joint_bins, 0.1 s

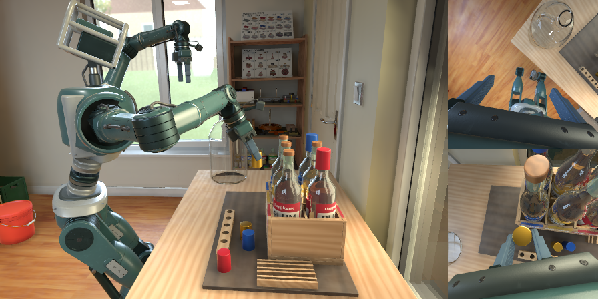R joints 109 77 -99 119 -103 79 52, 466 -354 239, 46 -6 -88, -15 -99 -1, 34. L joints 154 29 -121 88 -38 99 -132, 388 151 460, 0 0 -100, 0 -100 0, 110. Torso joints 382. Base. Camera 30 -1167 509, 36 89 -26, 92 -38 -3

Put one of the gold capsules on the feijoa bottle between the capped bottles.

133 126 135 118 135 137 118 72 128 128 128 128 128 128 128 255 128 128 128 128
